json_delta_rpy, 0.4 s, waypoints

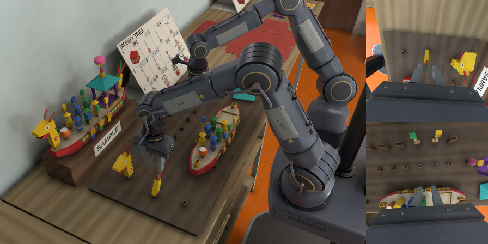R 507 -38 939, 0 0 -100, 0 -100 0, 22. L 487 302 929, 1 0 -100, 100 -1 1, 25. Base. Camera 81 943 1746, 33 -68 -65, -90 -44 0

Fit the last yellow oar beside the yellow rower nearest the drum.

{"right": {"position": {"x": 128.7, "y": -36.6, "z": -19.5}, "rotation": {"roll": -0.1, "pitch": -0.3, "yaw": -0.1}}, "left": {"position": {"x": -0.2, "y": 0.0, "z": 0.1}}, "base": {"forward": 0.2, "left": 0.1, "turn_left": 0.0}}
